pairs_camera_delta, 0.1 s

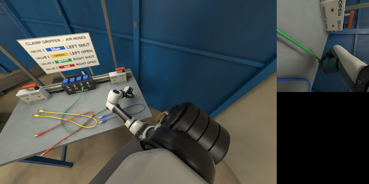R -50 30 819, 68 37 63, -18 -74 64, 3, tips 15 34 124, 16 59 125, 7 45 62, -10 42 56, -22 42 51. Base. Head -48 49. Camera 688, 0 -65 -76

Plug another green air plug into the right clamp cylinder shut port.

position x=+22 y=-14 z=+10 rotation rx=-0.1 ry=-7.2 rz=-8.3 grip=-3 thumb thumb_x=+2 thumb_y=+17 thumb_z=-6 index index_x=+3 index_y=-17 index_z=-7 middle middle_x=+0 middle_y=+0 middle_z=+0 ring ring_x=+0 ring_y=-1 ring_z=+1 little little_x=+0 little_y=+0 little_z=+0 | base forward=+0 left=+0 turn_left=+0.0
